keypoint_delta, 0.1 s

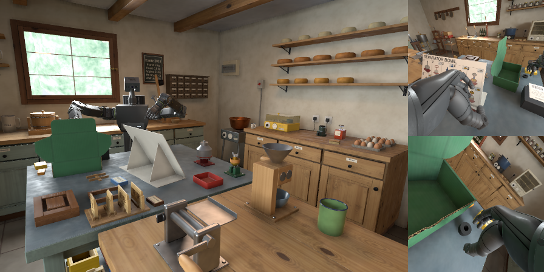R -867 415 1416, 0 100 1, -66 0 -75, 44, tips 13 13 104, 20 70 106, 5 68 105, -8 34 55, -18 33 49. L -385 209 1559, -59 81 4, 7 0 100, 25, tips 13 -13 90, 14 -66 91, 5 -37 62, -8 -34 55, -18 -33 50. Base. Camera 491, 0 20 98, 100 -2 0

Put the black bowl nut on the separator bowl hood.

R485515480503501504494500493t500495500i500500500m500503500r500499501l500500501 L500500500500500499500500499t500500500m500500499r500500500l500500500 B500500500
